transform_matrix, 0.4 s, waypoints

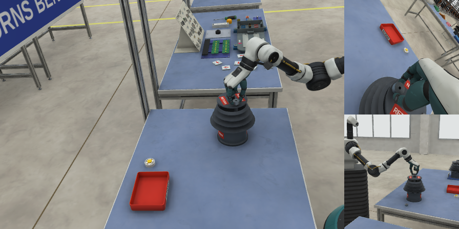R 561 -470 227, -1 -1 -100, 99 -12 -1, 11, tips 15 29 124, 16 65 125, 6 44 63, -10 41 57, -22 41 52. Base. Camera 1222 418 923, -32 -77 -56, -88 46 -12
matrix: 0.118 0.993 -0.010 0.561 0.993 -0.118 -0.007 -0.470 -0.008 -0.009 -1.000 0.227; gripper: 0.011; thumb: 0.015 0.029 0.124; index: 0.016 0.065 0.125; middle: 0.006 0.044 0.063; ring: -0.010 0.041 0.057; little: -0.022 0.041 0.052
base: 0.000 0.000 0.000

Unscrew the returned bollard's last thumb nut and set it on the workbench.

matrix: -0.628 0.778 -0.006 0.561 0.778 0.628 -0.002 -0.471 0.002 -0.006 -1.000 0.229; gripper: 0.000; thumb: 0.017 0.043 0.120; index: 0.017 0.052 0.121; middle: 0.006 0.045 0.063; ring: -0.011 0.042 0.056; little: -0.022 0.042 0.051
